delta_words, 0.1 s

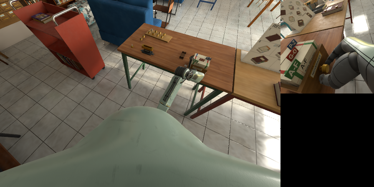R 447 585 526, 31 58 76, 87 15 -47, 17, tips 20 31 149, 21 82 150, 8 52 86, -13 48 78. Base. Camera 631, 0 87 49, 100 0 0

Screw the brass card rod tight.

R up 1 tipnear 8 cw 1 tipright 16 close 1t500500500i499500500m500500503r500500501 B500500500
